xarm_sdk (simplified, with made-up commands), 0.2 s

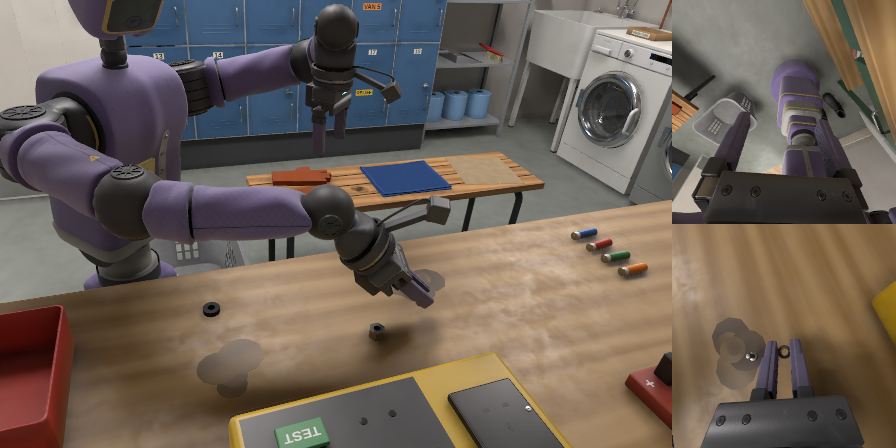R 609 -55 38, 63 37 -68, 50 -87 0, 12. L 372 142 130, 0 0 -100, 0 -100 0, 68. Camera 699 -567 452, -33 78 -53, 90 43 6
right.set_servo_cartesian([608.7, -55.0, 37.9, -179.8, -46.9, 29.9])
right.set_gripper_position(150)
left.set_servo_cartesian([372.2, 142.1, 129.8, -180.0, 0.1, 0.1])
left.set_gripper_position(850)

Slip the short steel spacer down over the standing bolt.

right.set_servo_cartesian([586.7, -46.2, 53.3, -179.8, -46.9, 30.0])
right.set_gripper_position(0)
left.set_servo_cartesian([371.7, 142.0, 130.1, -180.0, 0.1, 0.1])
